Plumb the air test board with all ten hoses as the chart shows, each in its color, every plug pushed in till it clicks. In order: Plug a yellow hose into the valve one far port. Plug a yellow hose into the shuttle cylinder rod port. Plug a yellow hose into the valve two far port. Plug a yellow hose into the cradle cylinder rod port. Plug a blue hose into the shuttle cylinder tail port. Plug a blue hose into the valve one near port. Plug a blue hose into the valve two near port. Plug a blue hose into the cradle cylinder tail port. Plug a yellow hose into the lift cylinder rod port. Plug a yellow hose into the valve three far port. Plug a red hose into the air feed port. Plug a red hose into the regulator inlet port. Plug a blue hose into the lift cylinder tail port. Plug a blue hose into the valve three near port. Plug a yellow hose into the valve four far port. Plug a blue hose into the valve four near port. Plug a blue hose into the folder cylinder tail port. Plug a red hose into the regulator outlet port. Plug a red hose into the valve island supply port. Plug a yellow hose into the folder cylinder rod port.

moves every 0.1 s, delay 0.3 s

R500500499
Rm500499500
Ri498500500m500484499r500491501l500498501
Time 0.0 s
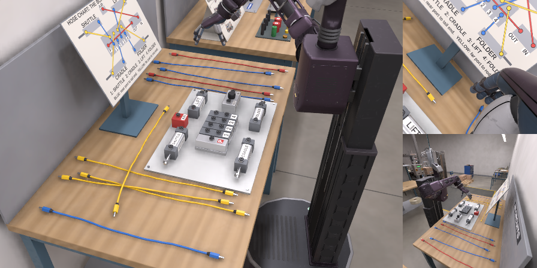C539 R507664583500600500401500512081t513490603i518589604m503590605r489590602l476588586e566627639

Ri496500500m500463488r500464495l502480506
Ri496500500m501452468r502446473l505455497
Ri497500500m502463463r502455456l506448474
Rm502483472l504465460
Rr501496480
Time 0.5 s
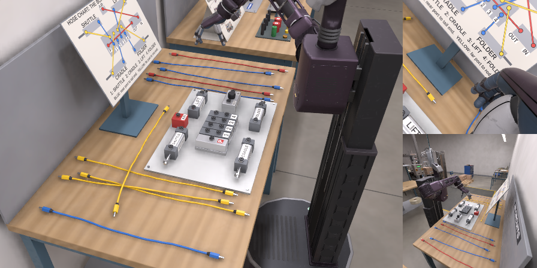C539 R507664583500600500401500512069t513490603i514589604m504554594r489555597l478567591e566627639

Rm500498494l500499487
Rm500500496r500500498l501500498
R501498498r500501496l500501498
R501495498r500501497l500501497e501495500
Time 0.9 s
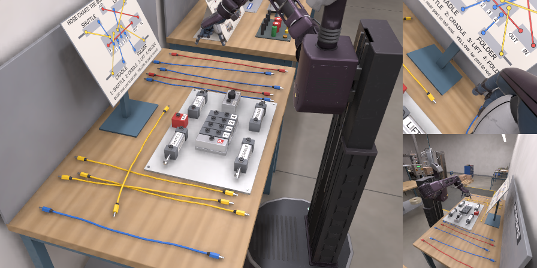C539 R507664583500600500401500512061t513489603i513589604m505537566r492533559l482532553e566627639

R501490499e501490501
R500485499r500500499e500485501
R500480499e500481501
R500476499e500478500
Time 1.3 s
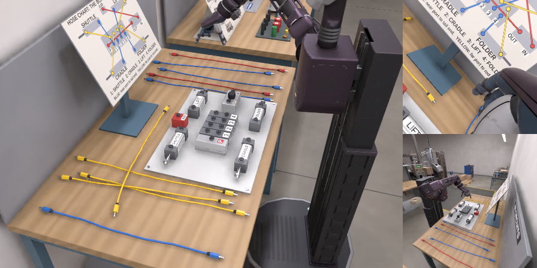C539 R507662583500600500401500512061t513489603i513589604m505537563r492534556l482533550e566625639

R501472499e501476500
R501471498e501475500
R501473498e501475500
R500476499e501476500
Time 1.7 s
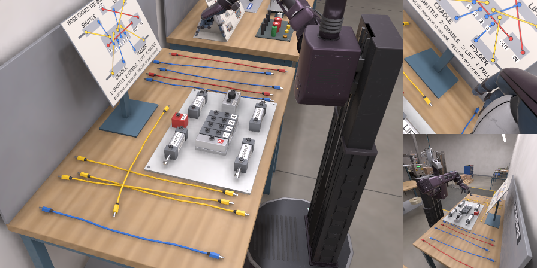C539 R507653583500600500401500512061t513489603i513589604m505537563r492534555l482533550e566617639

R500477499e501478501
R500477499e500478501
R500476499e500477501
R500476499e501476501
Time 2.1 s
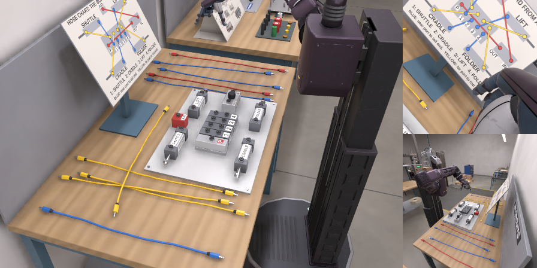C539 R507643583500600500401500512061t513489603i513589604m505537563r492534555l482533550e566607639

R501476498e501477500
R501477498e501479500
R500480498e500481501
R500480499e500480501
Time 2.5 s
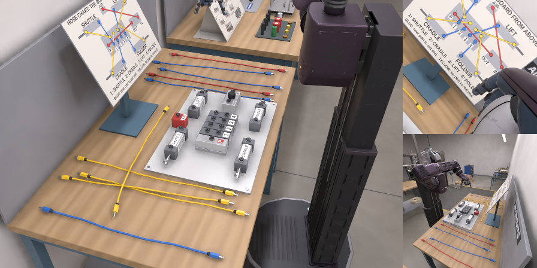C539 R507633583500600500401500512061t513489603i513589604m505537563r492534555l482533550e566597639

R500478499e501479501
R501478499e501479501
R501478498e500479501
R501477498e500478501
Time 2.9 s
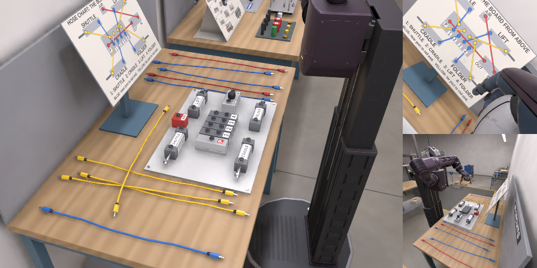C539 R507624583500600500401500512061t513489603i513589604m505537563r492534555l482533550e566589639

R500477499e501477501
R500477499e501477501
R500476499e501477501
R501476498e501477500
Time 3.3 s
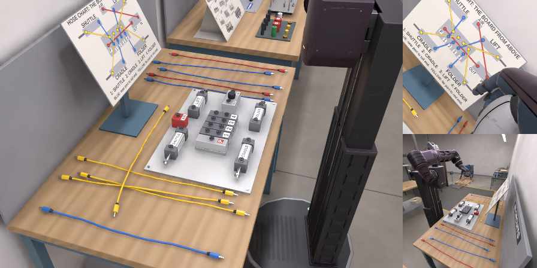C539 R507615583500600500401500512061t513489603i513589604m505537563r492534555l482533550e566579639

R501478498e501479500
R501481498e500481501
R500485499e500482502
R500491499e500487502
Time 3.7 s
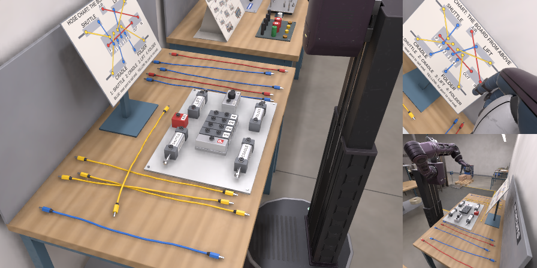C539 R507606583500600500401500512061t513489603i513589604m505537563r492534555l482533550e566570639

hold
hold
hold
hold
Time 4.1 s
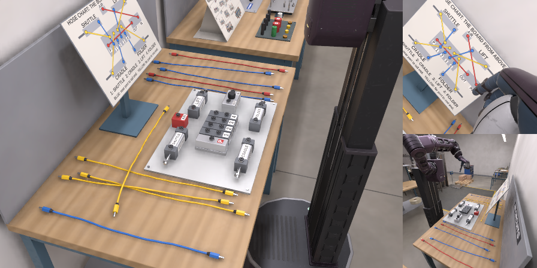C539 R507602583500600500401500512061t513489603i513589604m505537563r492534555l482533550e566565639

hold
B501502502
B505509510
B510518521
R497499494 B515528531
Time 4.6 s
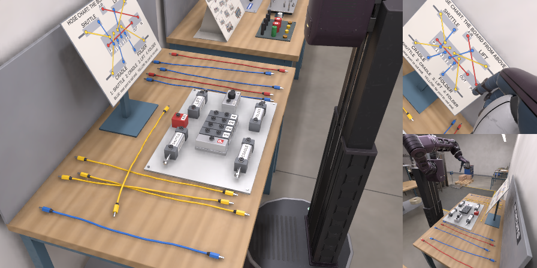C539 R507602583500600500401500511061t513489603i513589604m505537563r492534555l482533550e565565639

B520537541
B524545550
B526551556
B528557562
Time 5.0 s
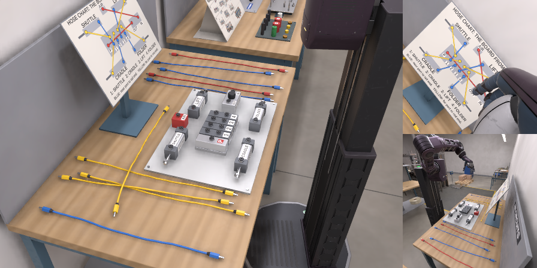C539 R497602564500600500400500503061t513489603i513589604m505537563r492534555l482533550e549564623

B529560565
B530562568
B530560566
B529559565
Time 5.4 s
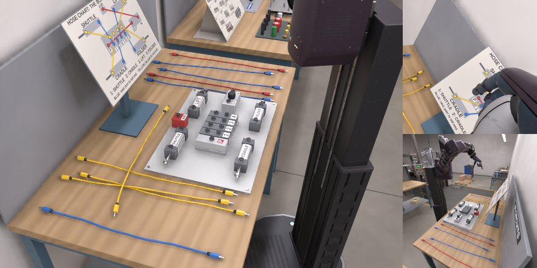C539 R479602520500600500401500485061t513489603i513589604m505537563r492534555l482533550e521564589

B527555561
B525548554
B522542546
B518533537
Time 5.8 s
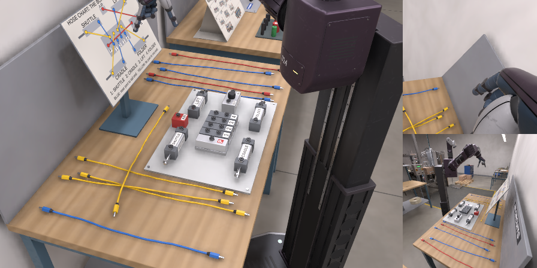C539 R470602471500600500406500466061t513489603i513589604m505537563r492534555l482533550e498565547

B513525528
B508515517
hold
hold
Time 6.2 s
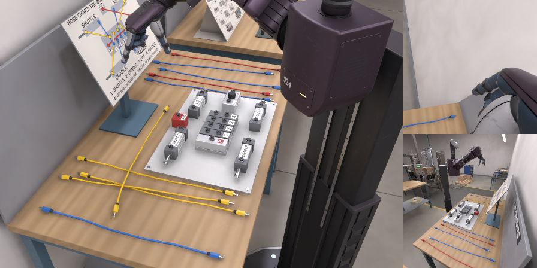C539 R470602440500600500410500456061t513489603i513589604m505537563r492534555l482533550e489565520

hold
hold
hold
hold
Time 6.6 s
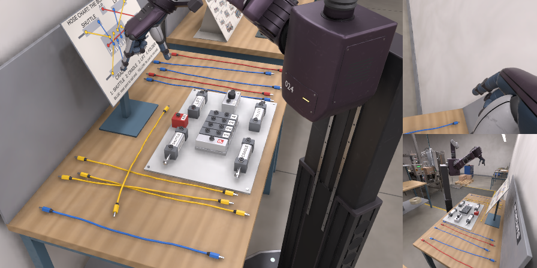C539 R470602439500600500411500455061t513489603i513589604m505537563r492534555l482533550e488565517

hold
hold
hold
hold
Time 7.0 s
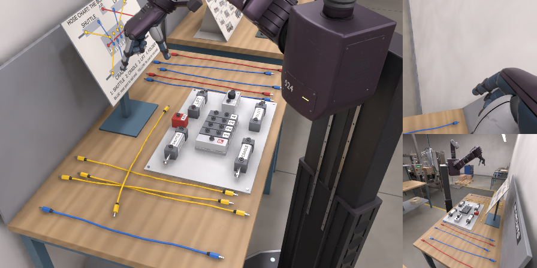C539 R470602438500600500411500455061t513489603i513589604m505537563r492534555l482533550e488565517

hold
R500511499499501500500t500506501i500494501e501502503
R498524500498502499500t500512501i500489501e501503506
R496538503497503499500t500513501i500485501e501505507
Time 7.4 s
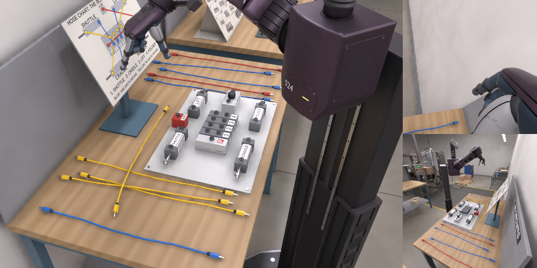C539 R470602439500600500411500455061t513489603i513589604m505537563r492534555l482533550e488565517

R493546504497504499500t500513500i500487500e497512507
R490554506496505498500t500512500i500487500e492524507
R487561507495506498500t500513500i500488500
R482562510494507498500t500513500i500488500
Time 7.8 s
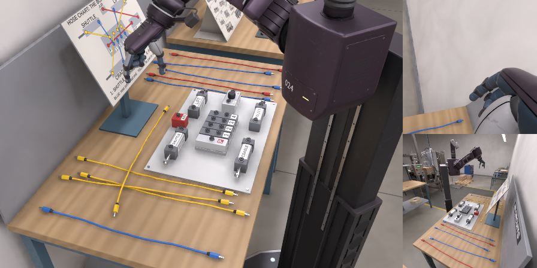C539 R468615440501600497409500458040t513503605i513574605m505537563r492534555l482533550e488567519

R479561513493508498500t500510500i500495500
R475559516492509497500t500503500i500496500
R472557517492510497500t501507498i501489498m500500499r500500499
R469556518492510497500t500502500i500498500r499500500
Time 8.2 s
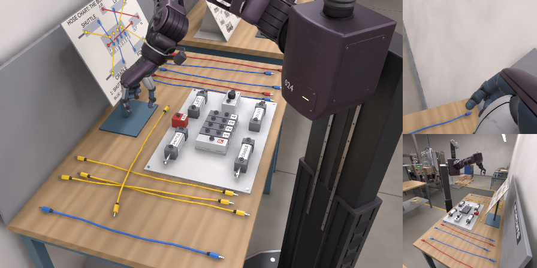C539 R461640443504599488406500467019t513517605i513560605m505537563r492534555l482533550e484582523

R468556518491510497500t501515496i501486496m500500499r500500499l500500499
R468557518491511497500t499499501i499504501m500500501r500500501l501500500
R470557518492511498500m500500501
R473559516492510498500l500500501
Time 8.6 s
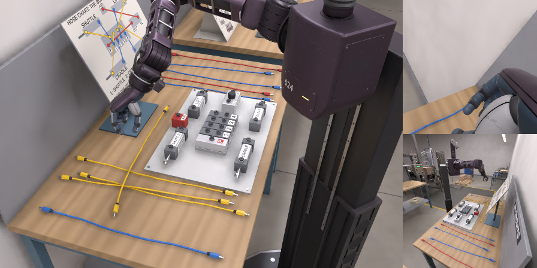C539 R449664450507597476402502480010t513523604i514554604m505537562r491534555l482533550e484595527

R476560514493509498500
R480562511494508498500
R484563509495507499500
R489564507495505500500
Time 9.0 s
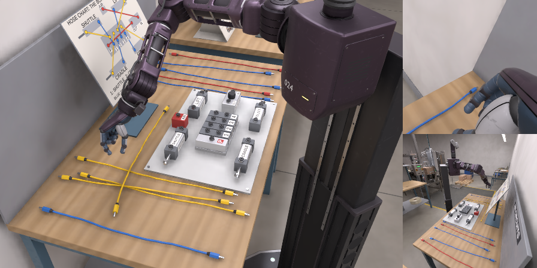C539 R438688457508593465400505493013t512521605i513557605m505537563r492534556l482533550e483608524

R492562505496504500500
R495555502498503500500
R497546500
R499536500
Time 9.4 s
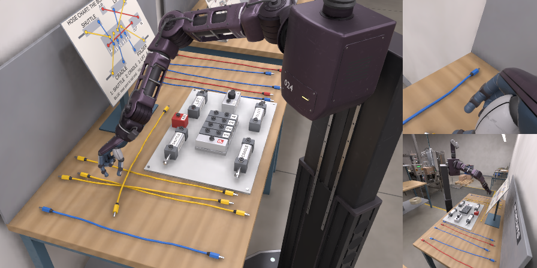C539 R433714460507591458400507499014t512521605i513558605m505537563r492534556l482533550e484627517

R499525500
R499513500
R500505499
hold
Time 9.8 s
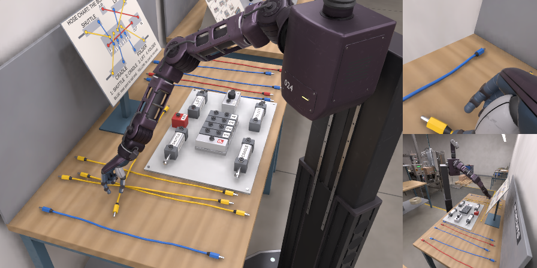C539 R432729460507590458400508500014t512521605i513558605m505537563r492534556l482533550e487640509

hold
hold
R501499500
hold
R502498500
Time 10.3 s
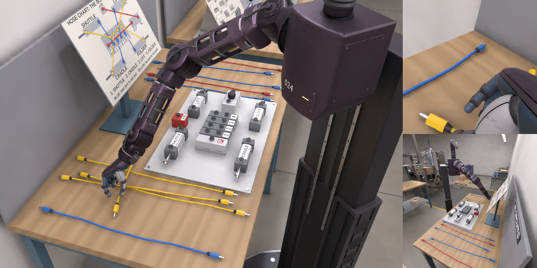C539 R432731460506590458400507500014t512521605i513558605m505537563r492534556l482533550e488641508

hold
hold
hold
hold
hold
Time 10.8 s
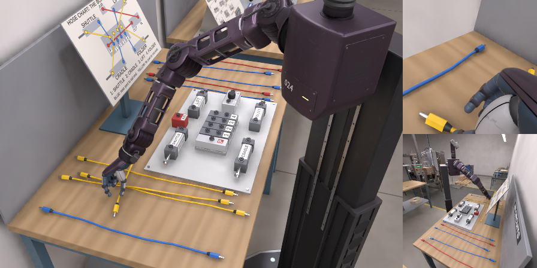C539 R432730460506590458400507501014t512521605i513558605m505537563r492534556l482533550e488641509

Re503504503
Re507508505
Re509510505
Re509510504
Re509510503
Re510511503
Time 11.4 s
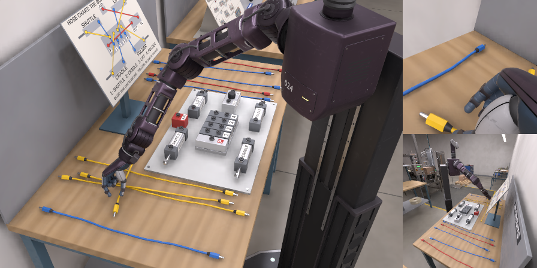C539 R432730460506591458400507501014t512521605i513558605m505537563r492534556l482533550e490643510

Re511512503
Re512513502
R501500499e511513500
R500502495503502496500e502507492
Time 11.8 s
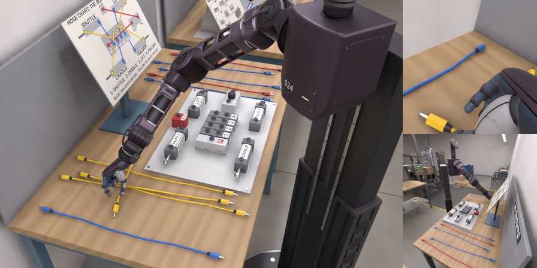C539 R432730460506590458400507501014t512521605i513558605m505537563r492534556l482533550e494648511

R500505490505503490500e492500482
R498506487507504487500
R498507486508504486500
R499506487508504486500
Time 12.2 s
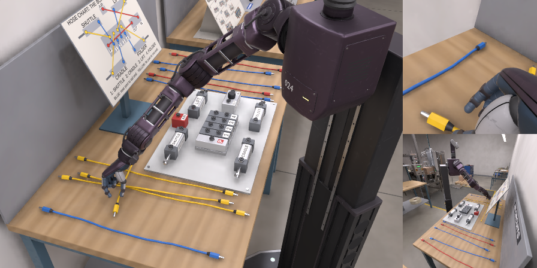C539 R432731459511591460401513503014t512521605i513558605m505537563r492534556l482533550e495650508

R499506488507504487500
R502509490505503492500
R504511492
R504508496
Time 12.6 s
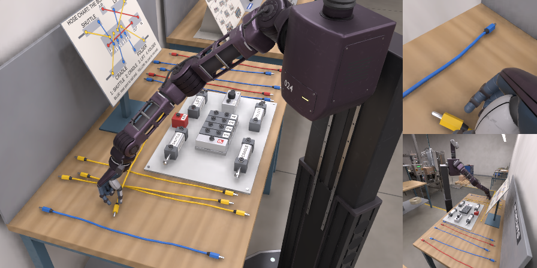C539 R431734454527591468406532511014t512521605i513558605m505537563r492534556l482533550e490650495

R503503499
hold
Ri499502500
hold
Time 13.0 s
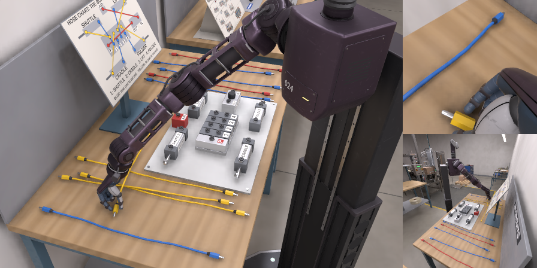C539 R432737452529591470407534513013t512521605i513557605m505537563r492534556l482533550e490651489

Rt500507500i499497501
Rt500506500i500497501
R502501500t500506500i500497501
Rt501505500i501494500
Rt500505500
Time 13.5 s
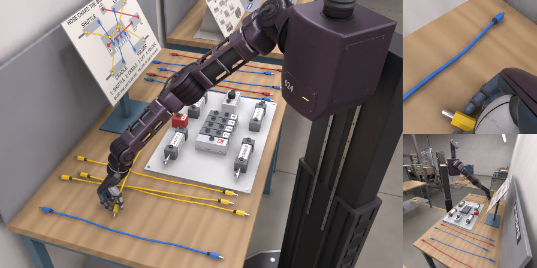C539 R432737452529591470407534513010t512523605i513555605m505537563r492534556l482533550e490651489

Rt500501499i500498499
Rt501512496i502489496m500500498r500500498l501500499
Rt503524489i504478489m500500497l501500498
Rt504532484i506471484r500500497
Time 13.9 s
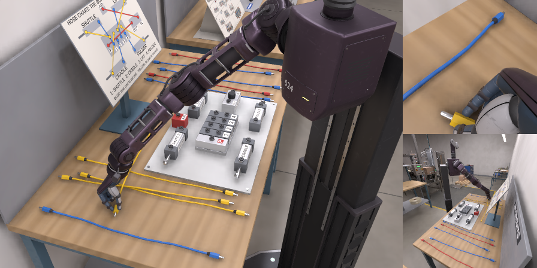C539 R432737452529591470407534513004t512527605i513551606m505537563r492534556l482533550e490651488

Rt503525489i504477489m500500497l501500498
Rt502515494i502485494m500500497r500500498l501500498
Rt502513495i502487495r500500498
Rm500500497r500500498l500500498
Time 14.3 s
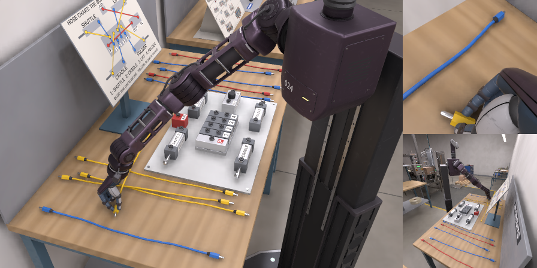C539 R432738452529591470407534513001t512529604i514549605m505537560r492534554l482533549e490651488

Rt502514495r500500498l500500498
hold
Rm500500498r500500498l500500498
hold
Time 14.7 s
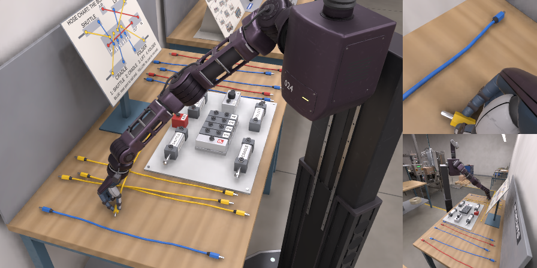C539 R432738452529591470407534513002t512529604i513550605m506537556r492533551l482533546e490651488

hold
Rm500500498r500501498l500501499
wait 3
R501497499
R501493499
R501484500m500501500r499501499l500501499
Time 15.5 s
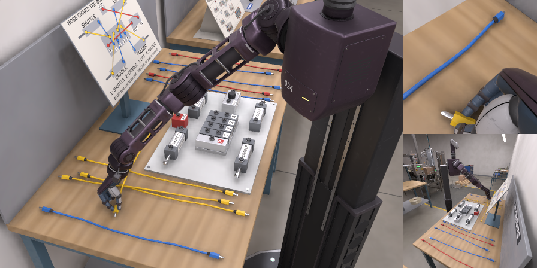C539 R432738452529591470407534513002t512528604i513550605m506537553r492534548l482534544e490651488

R501471500
R502469500t502516494i502486494
R502481500t503519493i503482493r500501500
R502493499t503522491i504480491
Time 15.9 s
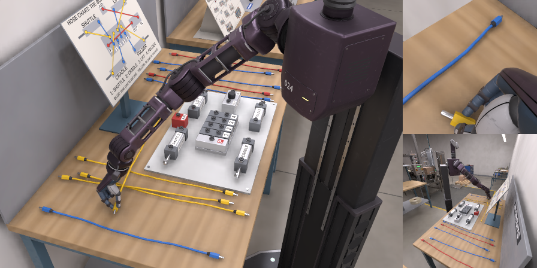C539 R432732452529591470407534513003t512528604i513550605m506538553r491535547l482535543e489648495

Rt502515495i502486495m500500499
Rt502514495i502487495
hold
hold
